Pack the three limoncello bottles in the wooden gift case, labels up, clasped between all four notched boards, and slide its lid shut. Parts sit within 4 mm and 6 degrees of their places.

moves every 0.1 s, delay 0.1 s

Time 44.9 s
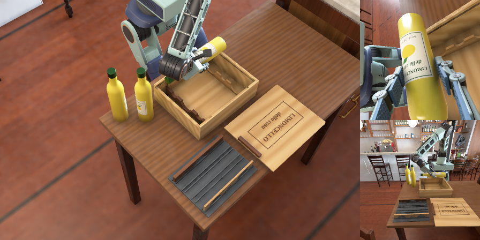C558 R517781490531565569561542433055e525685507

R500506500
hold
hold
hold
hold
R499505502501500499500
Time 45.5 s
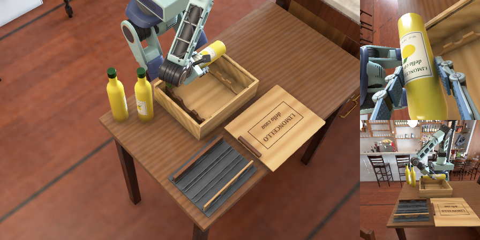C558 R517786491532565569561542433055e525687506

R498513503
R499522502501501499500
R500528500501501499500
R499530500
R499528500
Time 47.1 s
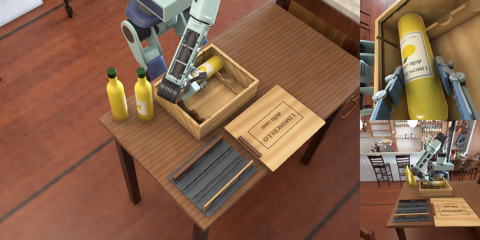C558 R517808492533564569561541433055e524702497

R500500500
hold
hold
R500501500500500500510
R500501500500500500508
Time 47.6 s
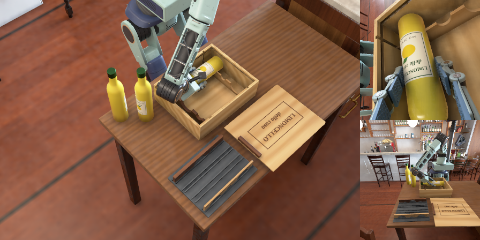C558 R517808491535564569561540432055e524701497

hold
hold
R499499500
R497496495
R494490490
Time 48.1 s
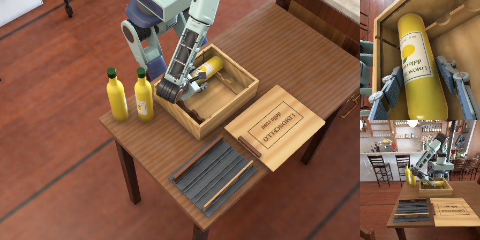C558 R517808491535564569561540432063e523701497

R491483482
R489478476e492500497
R487473470
R485470466
R485471470499501501500
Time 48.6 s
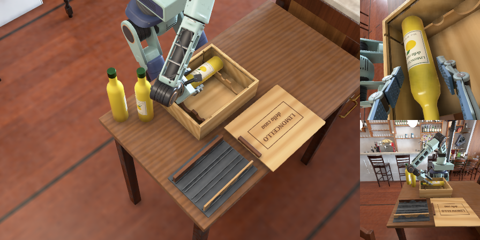C558 R511797478534564569561540432063e517701495

R487473474498503503500
R488472478496507505500
R487470480494511508500
R486469485493512510500
R488469489493512510500
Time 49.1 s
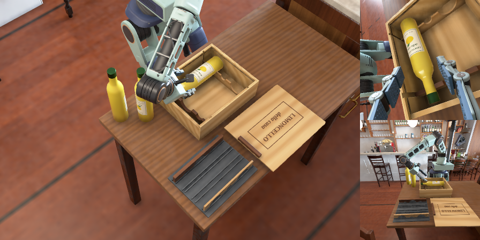C558 R503780465535573559548540422063e512693498

R488468492493513510500e506472518
R487468494493513511500e508473520
R486468496493513511500e506473522
R485467496493513511500
R483469496493513511500
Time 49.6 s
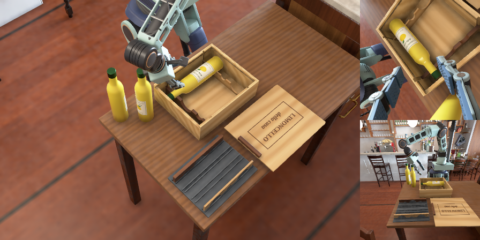C558 R496763462531586539519535408063e515678509

R481471495493512511500
R478472495493512510500
R475473495493513510500
R475474495493513511500
R476473495493513511500
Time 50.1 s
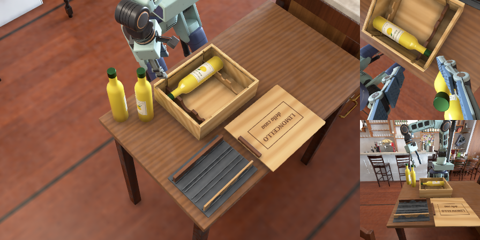C558 R485748459522595521492524403063e516669518

R479473495493512511500e507490515
R480474495493511510500e508492513
R483479496494510509500e505494511
R485488497496508507500e504497507
R488504497497506506500
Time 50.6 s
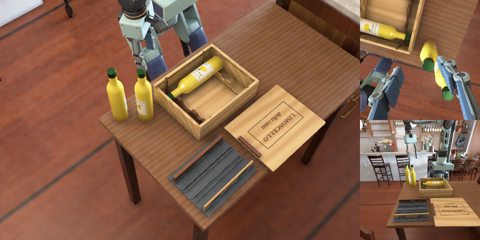C558 R474734457506600505468507406063e518664526

R492519498497505505500
R497522499498503503500
R499516500499502501500
R499509500
R500503500
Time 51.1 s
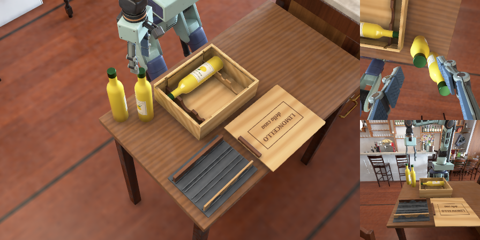C558 R470741456500600501459500409063e521664526

hold
hold
R500507500500500500497
R499515501
R499522501
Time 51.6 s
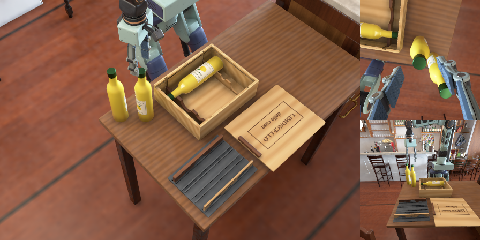C558 R470744456500600501459500409061e522665526

R499524501
R499521501
R500515501
R500508501
hold
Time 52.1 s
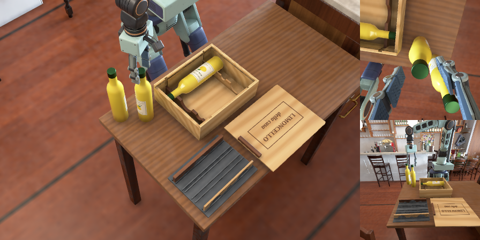C558 R469754456500600501459501409060e523667524

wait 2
R500500500500500500460
R500500500500500500460
R500500500500500500460
R500500500500500500460
R500500500500500500460
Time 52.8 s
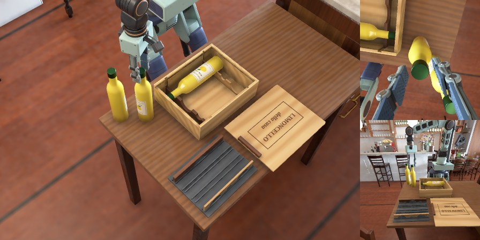C558 R469755456500600501459500409040e523667524

hold
hold
hold
R500498500
R500495500
R500494500500493500500
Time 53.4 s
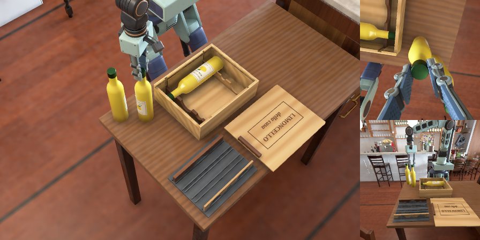C558 R469755456500600501459500409028e523667524

R500494500499482500500
R500496500499469500500e493493506
R500497500500457500500
R500497500501450500500
R500496500500448499500
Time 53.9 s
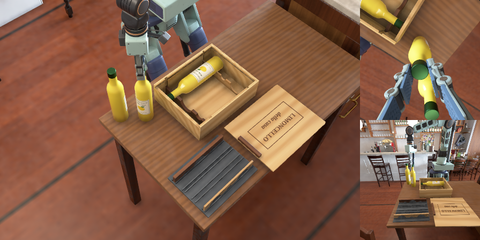C558 R469754456499600501513501401028e519664526

R500496501500448499500
R500497501500449499500
R501497500500449499500
R500497500500448499500e488494506
R500497500500448500500
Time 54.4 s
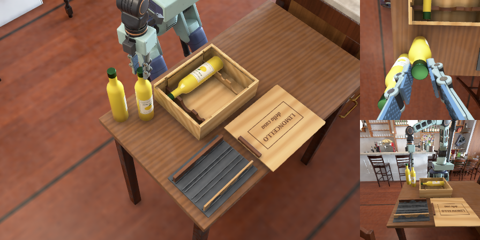C558 R469754456499600501590501457028e510659530

R501497501500448500500
R500497501500453499500
R499497501500463499500
R500499500500475500500
R501501500500489500500
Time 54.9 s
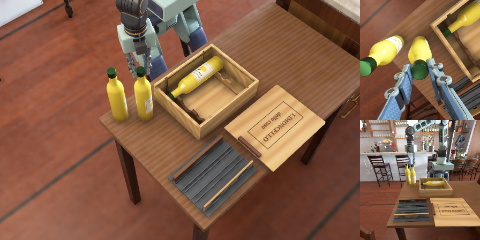C558 R469754456499600500593501537028e504657532

R501501501
R500500501
hold
hold
R500499500500500500540
R500499500500500500540
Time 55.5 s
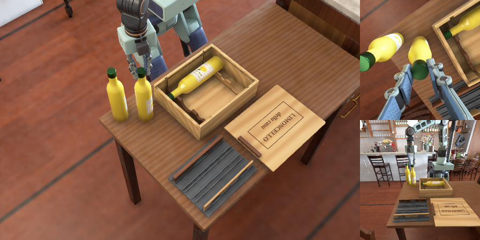C558 R469755456499600500591501542028e504657532

R500500500500500500540
R500501500500500500540
R500500501500500500538
R500500501
hold
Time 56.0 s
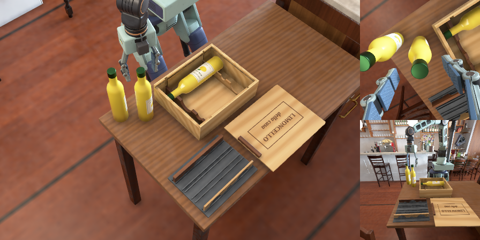C558 R469754456499600500591501542087e503656533

hold
R500496500
R500489500
R500480500
R500473499
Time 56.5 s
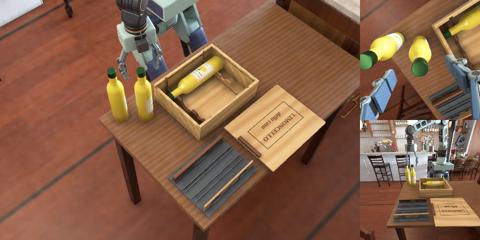C558 R469750456499600500591501542090e503656534

R503470498499503500500
R506473495497507501500
R509481492495510502500
R513489488493513503500
R515497487492515504500
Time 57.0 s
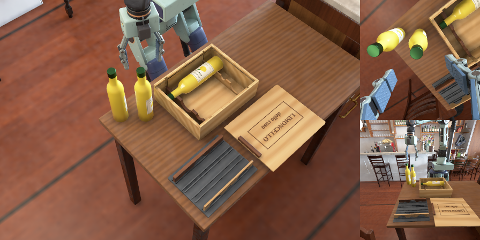C558 R472738454497600494595505531090e503653539

R516502486492516504500
R517503487492516503500e514499507
R518504489492516503500
R520503492491516503500
R521502497491516504500
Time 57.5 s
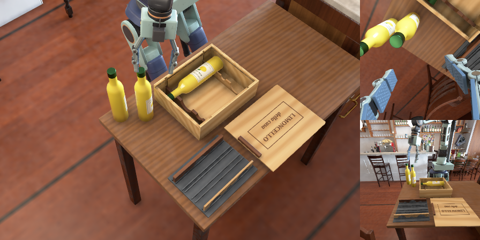C558 R482739447486597481599514499090e510652543

R520503503491516504500
R518506507491516503500
R514509510491516503500
R510512512492516504500
R507516512492516504500
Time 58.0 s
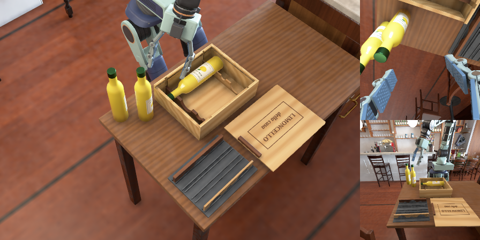C558 R491742450472592471593518467090e515651552

R505517512492516503500
R503517512492516503500
R503517512492517503500e532511506
R503518512491517504500
R502518511491516504500
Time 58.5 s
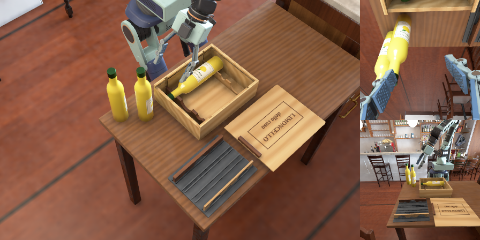C558 R494752456457585468577515438090e528653557

R500519511492516503500
R499519510492516503500
R498520509492516504500
R497520508492516504500
R495521507492515503500
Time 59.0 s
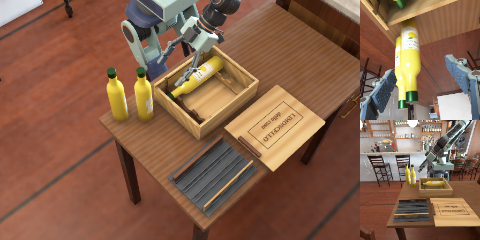C558 R493762462442576470553508415090e549666558

R492522505493513503500
R490520503495510502500
R490517500497506501500
R493510499
R497504499
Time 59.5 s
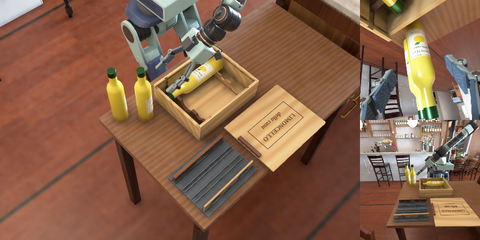C558 R489773463433570475536500407090e562680553

hold
hold
R494506498
R487514496
R478523493
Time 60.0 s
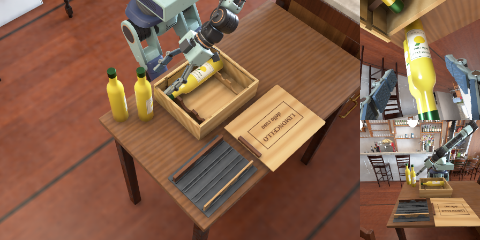C558 R487775463434570475536500407090e562680551

R473528491499499500500
R474527492
R479523493
R484517494500500499500
R488512496
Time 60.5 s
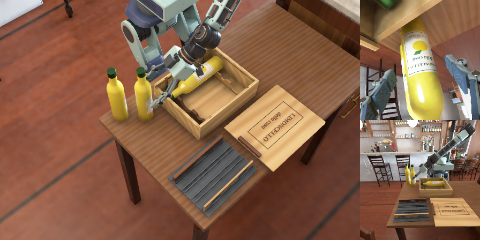C558 R473789458434570474536500407090e560688535

R494506498
hold
hold
R501500500500500500460
R500500500500500500460
R500500500500500500460
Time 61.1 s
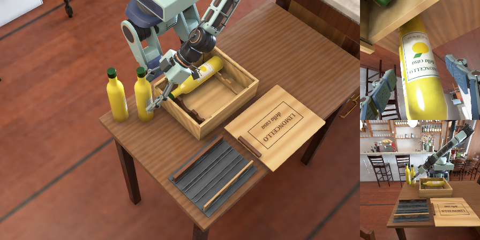C558 R472791457434571474536500407089e559689533

R500500500500500500460
R500500500500500500460
R500500500500500500460
R500500500500500500490
R500500500500500500490
